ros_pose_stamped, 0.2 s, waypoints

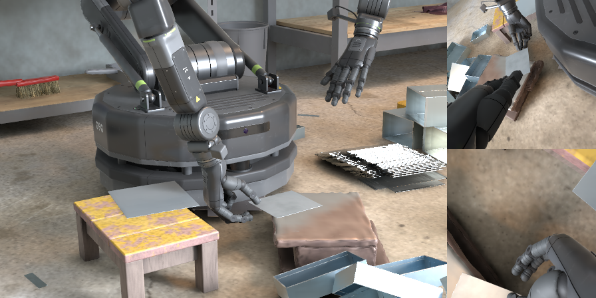R 395 -73 82, 14 82 -55, -10 -54 -84, 22, tips 15 28 125, 24 65 126, 6 66 125, -10 40 67, -21 39 59. L 287 281 262, -6 13 -99, -41 90 14, 29, tips 55 -104 75, 26 -142 100, 4 -153 102, -18 -145 97, -39 -121 88. Camera 1593 -786 657, -84 46 -30, 49 87 -2
right_pose: {position: {x: 0.3949, y: -0.0733, z: 0.0821}, orientation: {x: -0.876, y: 0.076, z: -0.040, w: 0.474}}
right_gripper: {position: 0.0220}
right_thumb: {thumb_x: 0.0153, thumb_y: 0.0285, thumb_z: 0.1248}
right_index: {index_x: 0.0238, index_y: 0.0653, index_z: 0.1255}
right_middle: {middle_x: 0.0063, middle_y: 0.0656, middle_z: 0.1253}
right_ring: {ring_x: -0.0098, ring_y: 0.0402, ring_z: 0.0665}
right_little: {little_x: -0.0209, little_y: 0.0389, little_z: 0.0592}
left_pose: {position: {x: 0.2866, y: 0.2811, z: 0.2616}, orientation: {x: 0.214, y: -0.974, z: -0.069, w: 0.017}}
left_gripper: {position: 0.0286}
left_thumb: {thumb_x: 0.0554, thumb_y: -0.1038, thumb_z: 0.0746}
left_index: {index_x: 0.0265, index_y: -0.1416, index_z: 0.0995}
left_middle: {middle_x: 0.0044, middle_y: -0.1533, middle_z: 0.1022}
left_ring: {ring_x: -0.0179, ring_y: -0.1448, ring_z: 0.0969}
left_little: {little_x: -0.0393, little_y: -0.1206, little_z: 0.0882}

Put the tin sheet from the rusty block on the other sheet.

right_pose: {position: {x: 0.3968, y: -0.0669, z: 0.0827}, orientation: {x: -0.869, y: 0.075, z: -0.041, w: 0.488}}
right_gripper: {position: 0.0219}
right_thumb: {thumb_x: 0.0154, thumb_y: 0.0285, thumb_z: 0.1248}
right_middle: {middle_x: 0.0063, middle_y: 0.0657, middle_z: 0.1246}
right_ring: {ring_x: -0.0099, ring_y: 0.0410, ring_z: 0.0662}
right_little: {little_x: -0.0214, little_y: 0.0389, little_z: 0.0599}
left_pose: {position: {x: 0.2866, y: 0.2810, z: 0.2616}, orientation: {x: 0.214, y: -0.974, z: -0.069, w: 0.016}}
left_gripper: {position: 0.0287}
left_index: {index_x: 0.0273, index_y: -0.1444, index_z: 0.0957}
left_middle: {middle_x: 0.0047, middle_y: -0.1524, middle_z: 0.1029}
left_ring: {ring_x: -0.0180, ring_y: -0.1448, ring_z: 0.0969}
left_little: {little_x: -0.0397, little_y: -0.1231, little_z: 0.0846}
